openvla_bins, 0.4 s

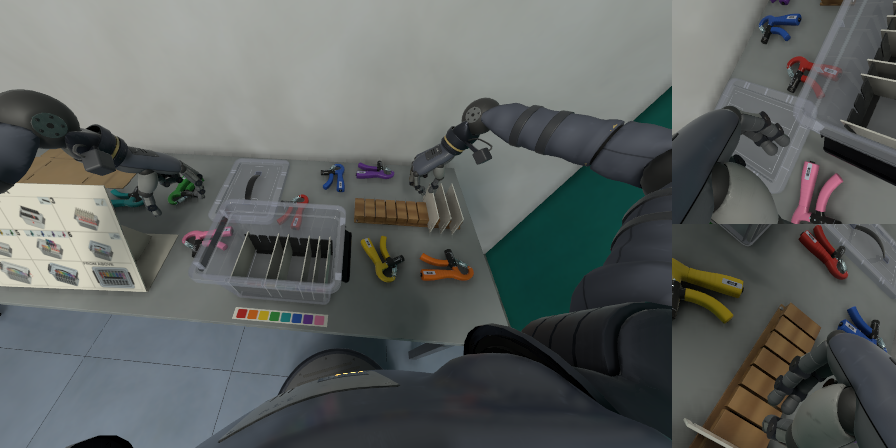R 261 -100 658, 23 59 77, -97 9 23, 7, tips 15 30 125, 21 52 124, 4 52 124, -10 40 66, -21 39 59. L -351 -51 500, -12 70 71, -61 51 -61, 75, tips 15 -2 124, 24 -92 125, 6 -92 125, -10 -40 66, -21 -39 59. Base. Camera 619, 0 -59 -81

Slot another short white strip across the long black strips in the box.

160 127 149 128 129 129 18 128 128 128 128 128 128 128 128 128 128 128 128 128 128 128 128 128 128 128 128 128 199 128 128 128 128 128 128 128 128 128 128 128 128 128 128 128 128 128 128
